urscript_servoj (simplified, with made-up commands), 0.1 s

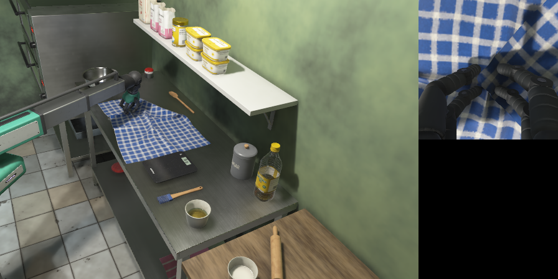R joints -71 212 214 18 -84 13, 276 905 23, -27 19 -94, 54 84 2, 22, tips 18 -18 147, 18 20 147, -18 17 147, -18 -18 147. Torso joints 826. Camera 1059 -688 1039, -15 81 -56, 97 24 9
servoj([-1.2433, 0.212, 0.214, 0.3210, -1.4747, 0.2293])
rq_move(211)
set_thumb([0.018, -0.018, 0.147])
set_index([0.018, 0.020, 0.147])
set_middle([-0.018, 0.017, 0.147])
set_ring([-0.018, -0.018, 0.147])
set_torso([0.826])

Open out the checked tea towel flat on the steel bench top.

rq_move(225)
set_thumb([0.018, -0.015, 0.147])
set_index([0.018, 0.015, 0.147])
set_middle([-0.018, 0.014, 0.147])
set_ring([-0.018, -0.015, 0.147])
